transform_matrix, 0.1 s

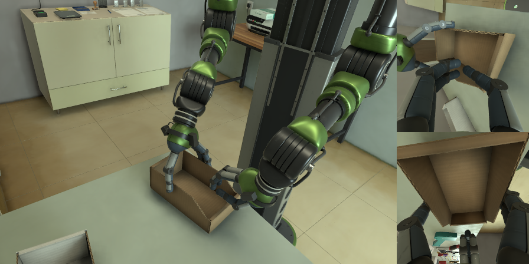R 419 -28 71, 1 24 -97, -100 5 1, 122, tips 0 -67 146, 12 72 146, -12 73 146. L 420 76 94, -1 -79 -61, 1 61 -79, 3, tips 0 8 142, 12 -12 144, -12 -12 144. Base. Camera 861 321 592, -67 -49 -56, -64 76 9
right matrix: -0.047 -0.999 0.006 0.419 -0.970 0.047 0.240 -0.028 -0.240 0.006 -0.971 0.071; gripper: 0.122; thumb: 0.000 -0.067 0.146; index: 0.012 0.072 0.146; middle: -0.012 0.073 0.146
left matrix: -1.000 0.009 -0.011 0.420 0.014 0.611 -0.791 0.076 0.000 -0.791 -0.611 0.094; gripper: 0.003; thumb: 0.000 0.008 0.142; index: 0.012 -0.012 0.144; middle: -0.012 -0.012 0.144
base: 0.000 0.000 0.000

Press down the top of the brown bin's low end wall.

right matrix: -0.046 -0.999 0.005 0.417 -0.969 0.045 0.241 -0.030 -0.241 0.006 -0.970 0.075; gripper: 0.126; thumb: 0.000 -0.070 0.146; index: 0.012 0.075 0.146; middle: -0.012 0.076 0.146
left matrix: -1.000 -0.017 0.024 0.416 -0.029 0.626 -0.779 0.091 -0.001 -0.779 -0.626 0.133; gripper: 0.015; thumb: 0.000 0.017 0.145; index: 0.012 -0.018 0.146; middle: -0.012 -0.018 0.146
